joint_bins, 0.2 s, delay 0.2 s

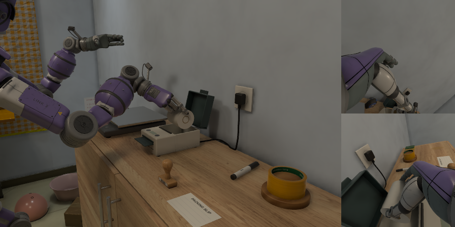R joints 77 17 -32 89 -19 -100 122, 689 -241 954, 75 -3 -66, -3 -100 0, 51, tips 16 2 125, 14 90 126, 6 45 63, -10 44 56. L joints 71 32 3 109 81 -60 59, 566 151 1205, 13 -99 -8, -97 -11 -20, 96, tips 15 12 123, 21 -106 124, 4 -106 125, -13 -107 122. Torso joints 374. Camera 157 -1082 1200, 49 83 -26, 86 -51 -1

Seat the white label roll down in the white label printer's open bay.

128 127 127 127 127 129 128 94 128 128 128 128 128 128 128 128 128 128 128 128 128 128 128 128 128 128 128 255 128 128 128 128 128 128 128 128 128 128 128 128 128
